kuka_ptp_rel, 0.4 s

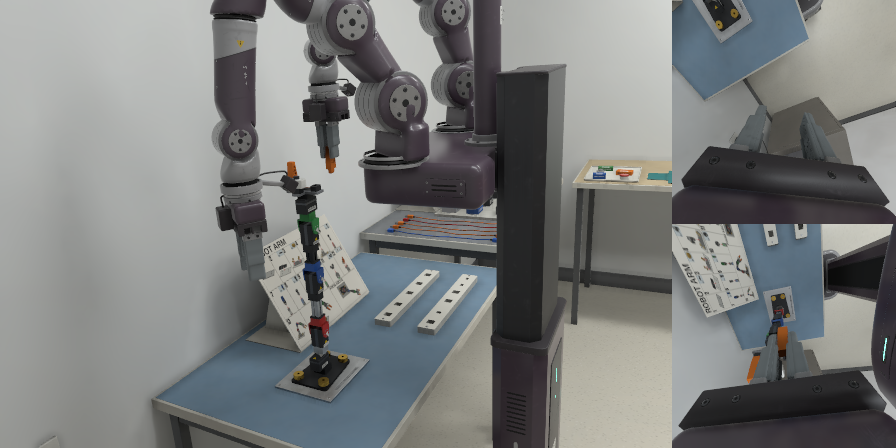R joints -43 11 12 119 -1 39 -46, 297 26 555, 0 -2 -100, -100 0 0, 13. L joints 52 33 7 133 2 8 -3, 235 414 426, 0 -1 -100, -78 62 -1, 48. Torso joints 957. Base. Camera -364 1106 762, 50 -82 -29, -86 -50 -8

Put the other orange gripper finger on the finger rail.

R: PTP_REL {A1 -6.29, A2 6.98, A3 -2.80, A4 -10.82, A5 0.09, A6 6.61, A7 6.23}
R: GRIP(0.0)
L: PTP_REL {A1 -0.12, A2 -0.16, A3 0.04, A4 0.22, A5 -0.08, A6 -0.14, A7 0.19}
